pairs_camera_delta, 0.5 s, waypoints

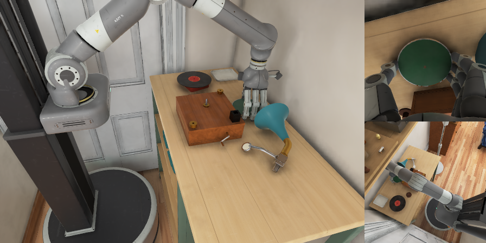R 280 -67 938, -1 79 61, -2 61 -79, 129, tips 0 -78 176, 30 69 178, 0 75 178, -30 69 178. Base. Camera 550, 1 -78 -62

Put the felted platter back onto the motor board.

position x=-2 y=-16 z=-14 grip=-15 thumb thumb_x=+0 thumb_y=+18 thumb_z=+2 index index_x=+0 index_y=-11 index_z=+1 middle middle_x=+0 middle_y=-10 middle_z=+2 ring ring_x=+0 ring_y=-11 ring_z=+1 | base forward=+0 left=+0 turn_left=+0.0
